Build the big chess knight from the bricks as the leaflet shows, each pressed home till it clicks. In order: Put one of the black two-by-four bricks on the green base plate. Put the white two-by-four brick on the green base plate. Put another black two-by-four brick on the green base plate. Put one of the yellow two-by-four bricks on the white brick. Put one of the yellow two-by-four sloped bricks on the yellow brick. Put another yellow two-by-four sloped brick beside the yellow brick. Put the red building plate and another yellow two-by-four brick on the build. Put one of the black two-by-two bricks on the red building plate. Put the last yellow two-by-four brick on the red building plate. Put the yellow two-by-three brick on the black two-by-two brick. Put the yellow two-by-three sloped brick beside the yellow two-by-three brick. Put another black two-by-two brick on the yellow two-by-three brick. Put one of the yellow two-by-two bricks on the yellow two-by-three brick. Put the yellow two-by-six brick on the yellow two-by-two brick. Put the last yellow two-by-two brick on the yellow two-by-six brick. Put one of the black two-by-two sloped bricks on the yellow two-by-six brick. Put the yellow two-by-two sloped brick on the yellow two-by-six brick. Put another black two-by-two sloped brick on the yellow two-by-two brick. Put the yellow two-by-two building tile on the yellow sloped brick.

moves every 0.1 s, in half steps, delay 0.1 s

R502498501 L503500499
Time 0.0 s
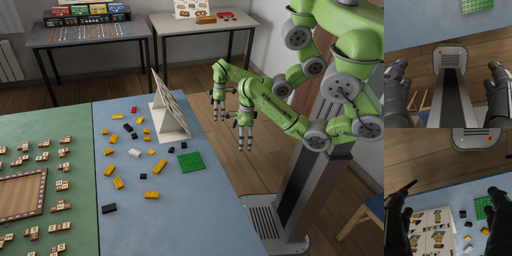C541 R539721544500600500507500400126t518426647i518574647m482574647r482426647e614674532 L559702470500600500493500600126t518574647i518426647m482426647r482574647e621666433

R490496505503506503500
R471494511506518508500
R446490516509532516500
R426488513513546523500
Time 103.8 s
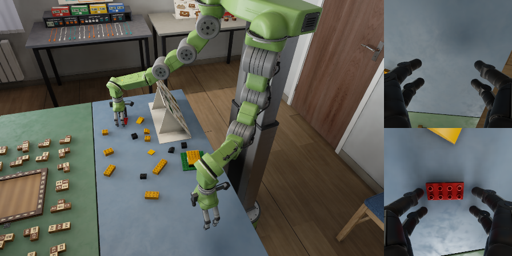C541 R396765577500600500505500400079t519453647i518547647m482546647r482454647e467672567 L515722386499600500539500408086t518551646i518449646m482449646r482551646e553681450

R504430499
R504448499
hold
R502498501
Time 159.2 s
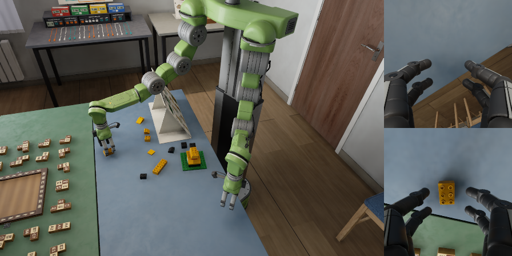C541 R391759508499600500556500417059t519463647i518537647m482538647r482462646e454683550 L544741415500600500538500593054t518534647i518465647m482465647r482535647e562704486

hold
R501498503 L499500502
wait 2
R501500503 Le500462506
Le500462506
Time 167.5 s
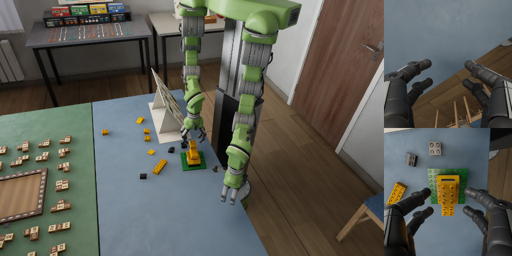C541 R506732501500600500599500517054t519465647i518535647m482535647r482465647e504682578 L544729415500600500538500592054t518534647i518465647m482465647r482535647e562692486

R499452502e500452500 L499450504e499452497
R499466502e500458500 L499462502e500458500
R501482503e499474502
L501494503
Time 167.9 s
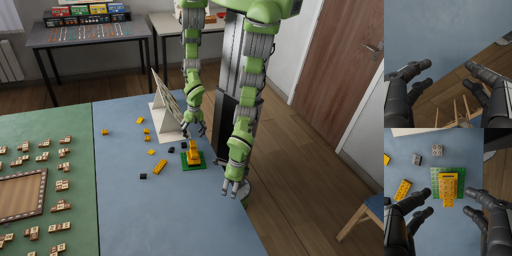C541 R506725501500600500599500517054t519465647i518535647m482535647r482465647e504674578 L544722415500600500538500592054t518534647i518465647m482465647r482535647e562684486

hold
hold
hold
R499488502
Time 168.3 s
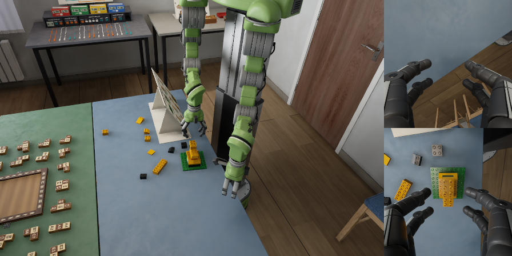C541 R506725501500600500599500517054t519465647i518535647m482535647r482465647e504674578 L544722415500600500538500592054t518534647i518465647m482465647r482535647e562685486

R499472502
R499446504
R501426504
R501414503
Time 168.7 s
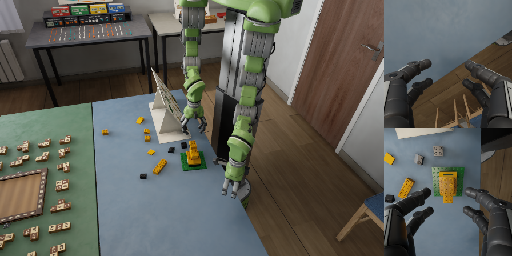C541 R506715501500600500599500517054t519465647i518535647m482535647r482465647e504670577 L544722415500600500538500592054t518534647i518465647m482465647r482535647e562684486

R501412503
R501412503
R501418503e501454485
R501448503
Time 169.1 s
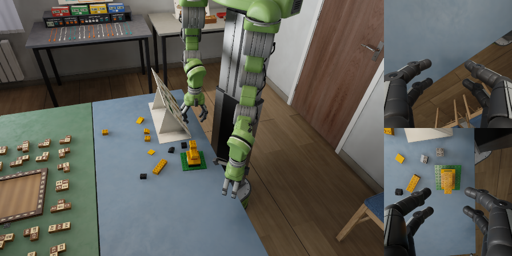C541 R506697501500600499599500517054t519465647i518535647m482535647r482465647e504660575 L544722415500600500538500592054t518534647i518465647m482465647r482535647e562684486

R499480502
hold
hold
hold
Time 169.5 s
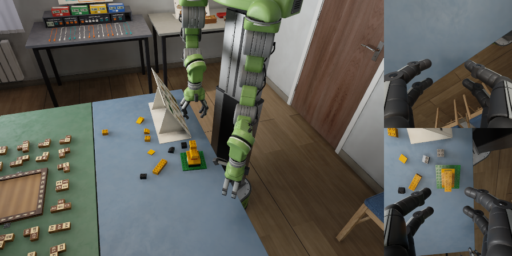C541 R506695501500600500599500517054t519465647i518535647m482535647r482465647e504659574 L544722415500600500538500592054t518534647i518465647m482465647r482535647e562684486

hold
R501500504
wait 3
B501499496
B503497485
R499500504 B507494469
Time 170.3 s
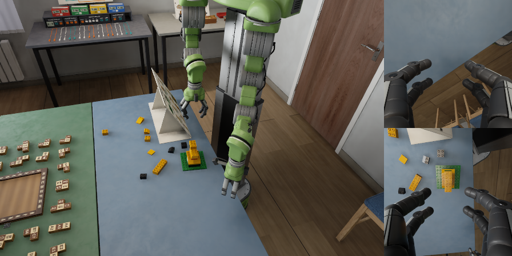C541 R505695502500600500599500516054t519465647i518535647m482535647r482465647e503659575 L542722415500600500539500592054t518534647i518465647m482465647r482535647e560684486

B510490453
B512487440
B514485431
B515485427
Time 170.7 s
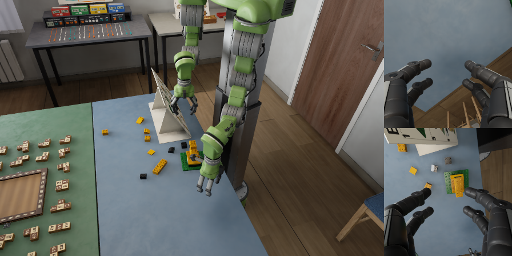C541 R489695511500600500600500500054t519465647i518535647m482535647r482465647e500659583 L511722420500600500554500584054t518534647i518465647m482465647r482535647e542684486

B515485428
B513486434
B512488443
B509491456
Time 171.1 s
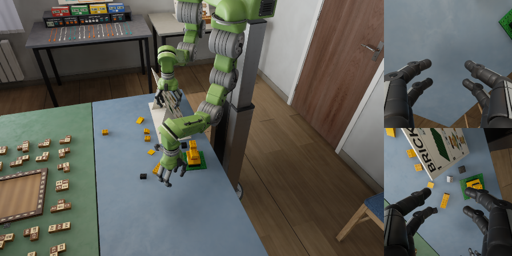C541 R472695525501600500598499481054t519465647i518535647m482535647r482465647e497659594 L477722431500600500569500573054t518534647i518465647m482465647r482535647e520684490

B506494471
hold
hold
hold
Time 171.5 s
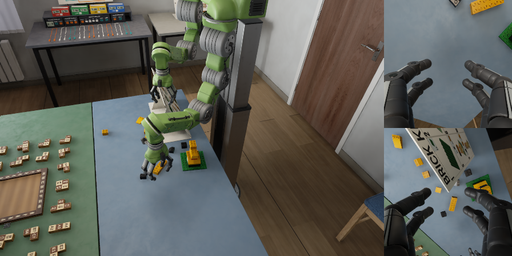C541 R469695530501600500597499476054t519465647i518535647m482535647r482465647e497659596 L469721435500600500572500569054t518534647i518465647m482465647r482535647e514684492

hold
hold
hold
hold
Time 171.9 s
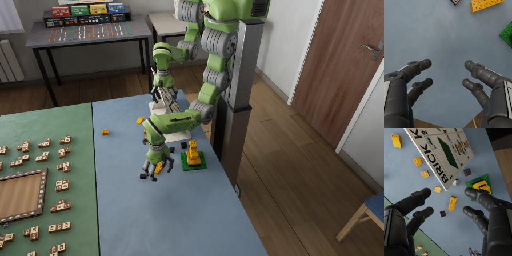C541 R469695529500600500597500476054t519465647i518535647m482535647r482465647e497659596 L469722435500600500572500569054t518534647i518465647m482465647r482535647e514684492

hold
R503498503
hold
Lt500501500
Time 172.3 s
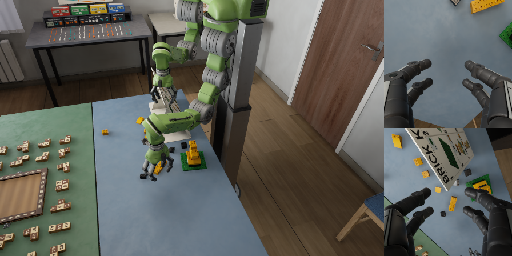C541 R469695529500600500597500476054t519465647i518535647m482535647r482465647e497659596 L469722435500600500572500569054t518534647i518465647m482465647r482535647e514684492

R487498506500504500500 L492500516500504500500t500504500i500497500m500497500r500503500
R462494513500510500500 L479504537500510500500
R430494525500518500500e484506490 L465508566500516500500e504502531
R403500537500524500500 L452512594500524500500e508506540
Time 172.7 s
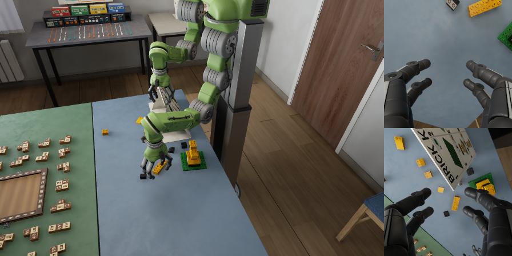C541 R462694531501600500595499469054t519465647i518535647m482535647r482465647e495659595 L465723441500600500577500564060t518538647i518463647m482463647r482537647e515685495

R389504547499530502500 L444514610500528500500e509508541
R387508553499534502500 L442516616500530500500
R392508559499536502500 L447516615500530500500
R396512566501536503500 L448516618502530501500
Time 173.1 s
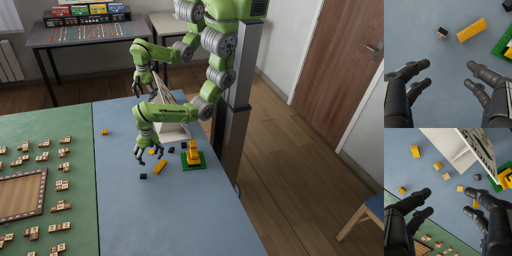C541 R438696542501600499585499448054t519465647i518535647m482535647r482465647e489661593 L453726464501600499588500547060t518538647i518462647m482462647r482537647e516687503

R402512573501536503500 L450518616502528501500
R408514581501538503500 L452518617502528501500
R415516590501540503500e471502511 L456520618502530501500
R423518597501540503500e475496517 L456520618503530503500e492504510
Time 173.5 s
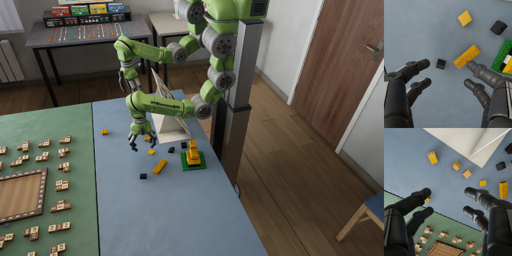C541 R419699558501600500568499427054t519465647i518535647m482535647r482465647e482662594 L443730488501600499596499528060t518538647i518462647m482462647r482537647e515688507

R434518602501540503500e480500521 L460522619503530503500e484500518
R445520608501540503500 L460520619502530501500e477500520
R457522614501540503500 L464522619502530501500
R465522617501540503500 L464524619502528501500
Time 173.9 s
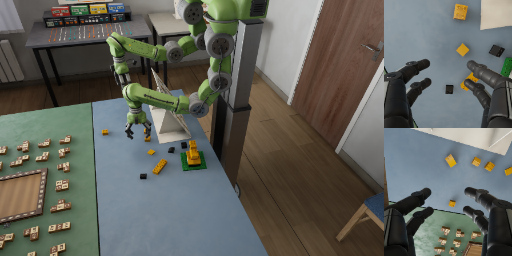C541 R406704580501600500545499411054t519465647i518535647m482535647r482465647e478663599 L435735513501600499600500506060t518538647i518462647m482462647r482537647e510688511

R477522619502538501500 L466526619502528501500
R487524620502536501500 L468526620504530501500
R497524621501536503500 L472528621504530501500
R504526621501534503500 L474530620501530503500
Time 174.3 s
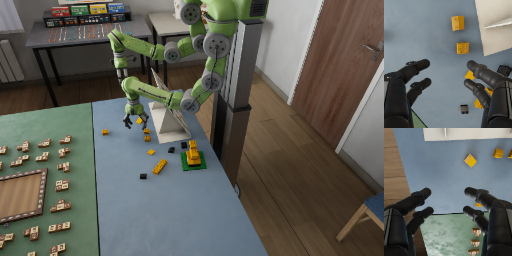C541 R403709605500600499520499402054t519465647i518535647m482535647r482465647e477667605 L428741538501600499599499486060t518538647i518462647m482462647r482537647e502687518

R512530620502532501500 L477534619501528503500
R518534618503532499500 L480538618504528501500
R519546601502526501500 L481542612504526501500
R517560575502518501500 L483548600504524501500
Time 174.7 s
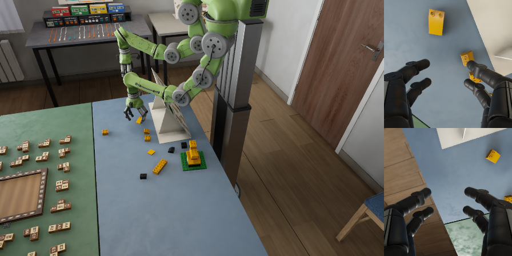C541 R405717629500600499498499400054t519465647i518535647m482535647r482465647e478671611 L424749562501600499594499466060t518538647i518462647m482462647r482537647e492683529

R513564542502512501500 L490548575504518501500
R508556515e508514501 L495544547503512503500
R504536499e505508497 L499532521e492492510
R504516495 L501514504e492492506
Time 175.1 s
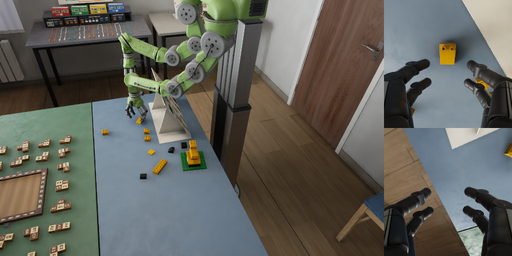C541 R407728635500600499493499400054t519465647i518535647m482535647r482465647e480675612 L422758574500600499591499458060t518538647i518462647m482462647r482537647e487679536

L501502498502500501500e495492503
R503498499
hold
hold
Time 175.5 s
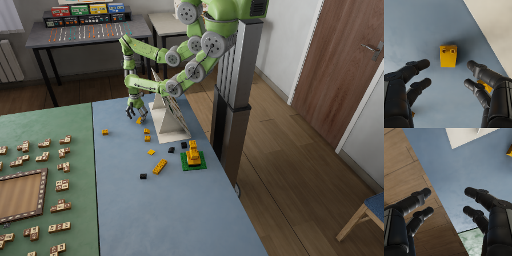C541 R407729635500600500493500400054t519465647i518535647m482535647r482465647e480675612 L422759574500600500591500458060t518538647i518462647m482462647r482537647e487678536

hold
hold
R504496495 L501498496
hold
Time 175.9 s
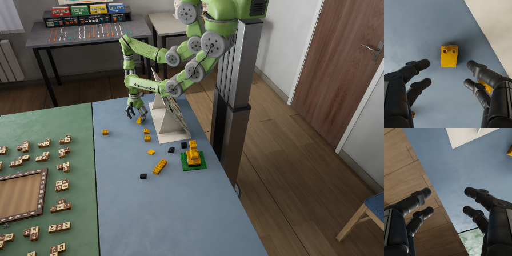C541 R407729635500600500493500400054t519465647i518535647m482535647r482465647e480675612 L422759574500600500591500458060t518538647i518462647m482462647r482537647e487678536

hold
L503498499
R503498499
L503500499t500497500i500503500m500503500r500497500
L504516499t500492500i500508500m500508500r500492500
L508534503t500488500i500512500m500512500r500488500
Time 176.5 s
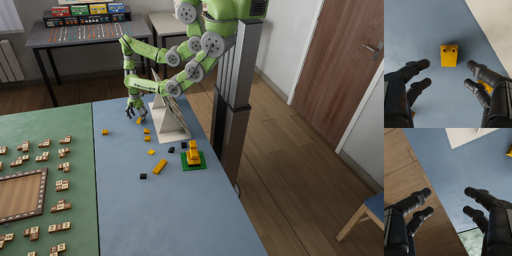C541 R407729635500600500493500400054t519465647i518535647m482535647r482465647e480675612 L422759574500600500591500458058t518537647i518463647m482463647r482537647e486678536

L508538503t500488500i500512500m500512500r500488500
L504530501r500492500
L503514499t500493498i500510497m500510497r500490497
Lt500498500i500502500m500502500r500498500
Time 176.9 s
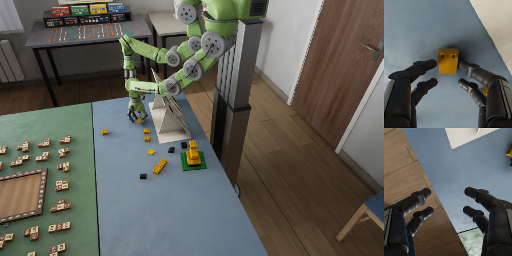C541 R407729635500600500493500400054t519465647i518535647m482535647r482465647e480675612 L422767574500600500591500458033t518524647i518475647m482476647r482524647e484676538

L503496499t500496499i500505499m500505499r500495499
Lt500487496i500517495m500515495r500484495
Lt500478491i500531486m500529487r500471487
Lt500478491i500532485m500527487r500473487
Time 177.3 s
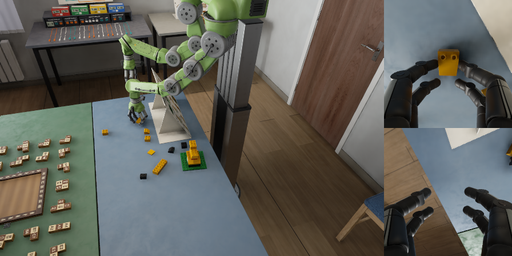C541 R407729635500600500493500400054t519465647i518535647m482535647r482465647e480675612 L422766574500600500591500458027t518521646i518478646m482486643r482513643e485676537

Li500530486m500515493r500485493
L503488499t500478490i500532484m500514493r500486493
L503472499i500533484
L503440499m500515492r500485492
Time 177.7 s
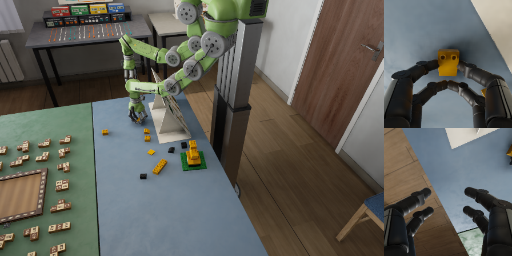C541 R407729635500600500493500400054t519465647i518535647m482535647r482465647e480675612 L422765575500600500591500458025t518520646i518479646m482494640r482505640e486677537

L503414499
L503400499
L503398499498500499500
L503398499
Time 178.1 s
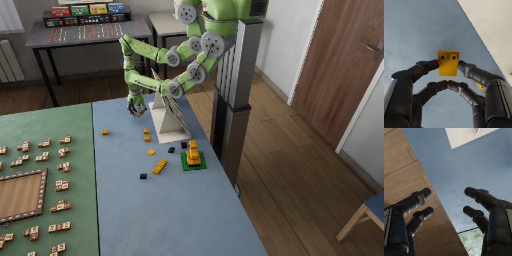C541 R407729635500600500493500400054t519465647i518535647m482535647r482465647e480675612 L422748574499600501591501458025t518520646i518479646m482494640r482505640e489679535

L502398501
L502396501
L503396499e482480509
L503396499e480476510
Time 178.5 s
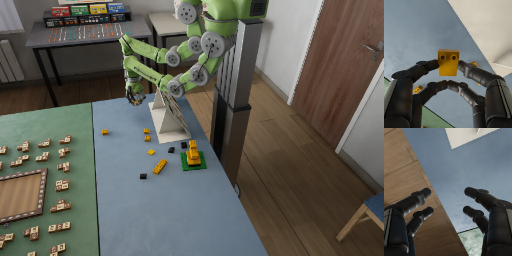C541 R407729635500600500493500400054t519465647i518535647m482535647r482465647e480675612 L422727575499600500591501457025t518520646i518479646m482494640r482505640e488676535

L503398499
L502398501
L502406501
L502436501
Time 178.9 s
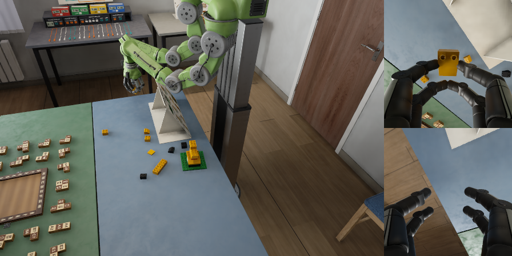C541 R407729635500600500493500400054t519465647i518535647m482535647r482465647e480675612 L423706575499600500591501458025t518520646i518479646m482494640r482505640e485668537

Re497502501 Le497466501
L503496497
hold
hold
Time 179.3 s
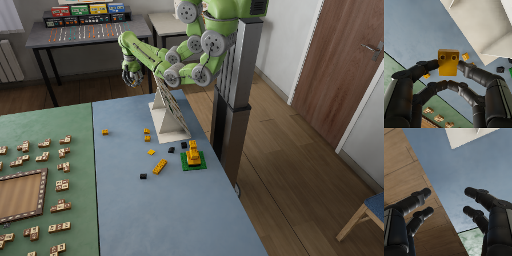C541 R407729635500600500493500400054t519465647i518535647m482535647r482465647e480675612 L422700575500600500591500458025t518520646i518479646m482494640r482505640e485664537

hold
hold
L504498499
hold
hold
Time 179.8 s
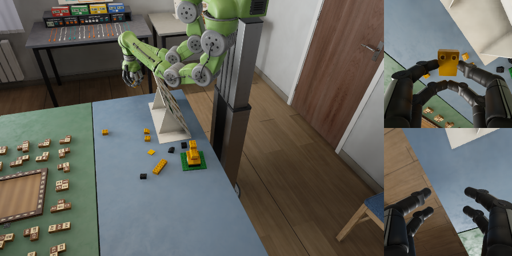C541 R407729635500600500493500400054t519465647i518535647m482535647r482465647e480675612 L423701575500600500591500458025t518520646i518479646m482494640r482505640e485664537

hold
B498503504
B491512517
B481524534
B471535550
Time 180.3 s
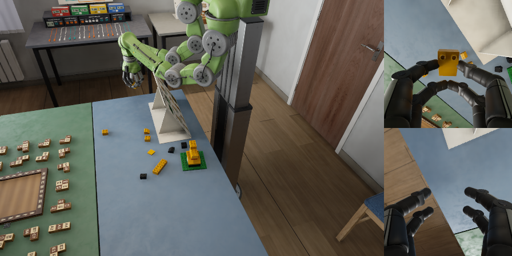C541 R407730627501600499497499400054t519465647i518535647m482535647r482465647e483675606 L425701568501600499592499462025t518520646i518479646m482494640r482505640e491664532

L517492487 B465542560
B464545563
B466542558
B472534548
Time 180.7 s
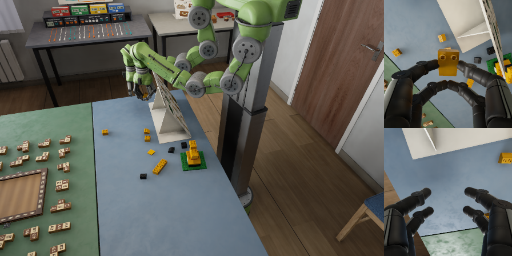C541 R421728589499600500515500401054t519465647i518535647m482535647r482465647e496675584 L449700534499600500598501478025t518520646i518479646m482494640r482505640e517664513

B482522533
B492510516
hold
hold
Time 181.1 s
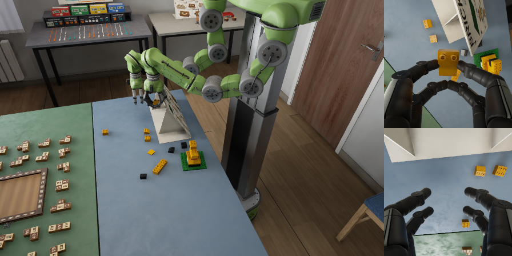C541 R425728580500600500521500402054t519465647i518535647m482535647r482465647e501675578 L457700526500600500599500484025t518520646i518479646m482494640r482505640e526664508

hold
hold
hold
hold
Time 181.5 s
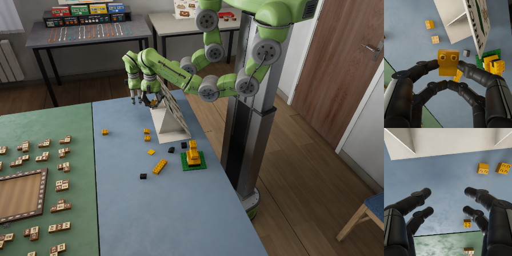C541 R424729579500600500520500402054t519465647i518535647m482535647r482465647e501675578 L455701526500600500599500484025t518520646i518479646m482494640r482505640e526664508

hold
hold
hold
hold
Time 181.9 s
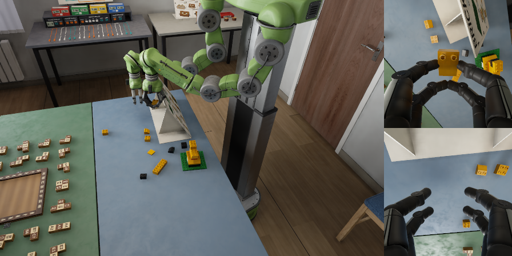C541 R424729580500600500520500402054t519465647i518535647m482535647r482465647e501675578 L456701526500600500599500484025t518520646i518479646m482494640r482505640e526664508

R488492498500508500500 L508486477500498500500
R472486497500516500500 L515478450500496500500e514482477
R450486498500524500500 L524492415500492500500e530484461
R439492499502528501500 L534518391500488500500e546496452
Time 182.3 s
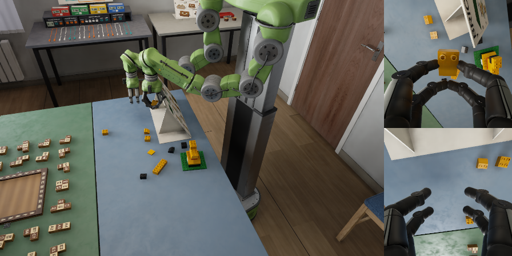C541 R418727580501600499511499401054t519465647i518535647m482535647r482465647e494674578 L458698517500600500599500487025t518520646i518479646m482494640r482505640e529662503

R448502499502524501500 L547538385500486500500e556516451
R466508499499516502500 L558548391500486500500e566528459
R487508500499508502500 L572556406500486500500e574540468
Re496502501 L584560419498486499500e578546475
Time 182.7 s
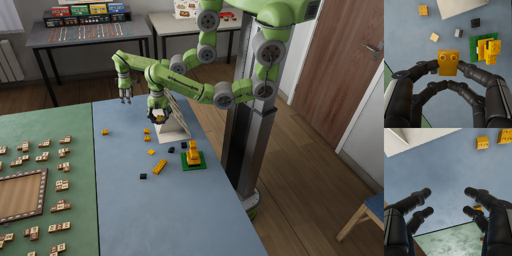C541 R409729579501600500498500400054t519465647i518535647m482535647r482465647e486673578 L468708495499600501600501497025t518520646i518479646m482494640r482505640e543667494

L594566432498486499500
L601568443498486499500
L607572458499486497500
R500498500 L607572470499488497500
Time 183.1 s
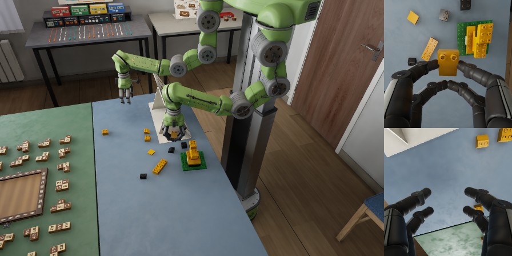C541 R410728580500600500498500400054t519465647i518535647m482535647r482465647e486673578 L488722483499600500600501507025t518520646i518479646m482494640r482505640e563677493

L602570484499490497500
L593566493500490500500
R503498499 L570556498500492500500
L544544500
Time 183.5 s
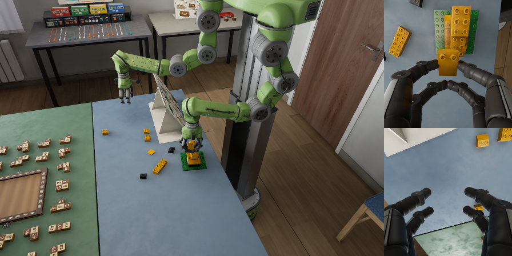C541 R409728580500600500498500400054t519465647i518535647m482535647r482465647e486673578 L507735480500600500599500514025t518520646i518479646m482494640r482505640e582682496

L521524501
hold
L503500499
hold
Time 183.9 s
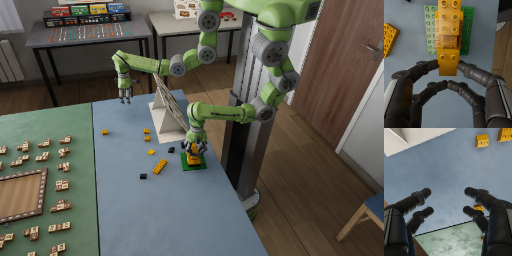C541 R409729579500600500498500400054t519465647i518535647m482535647r482465647e486673578 L509739480500600500599500514025t518520646i518479646m482494640r482505640e584683496

hold
hold
R504498501 L502500501
R504500501 L502502501
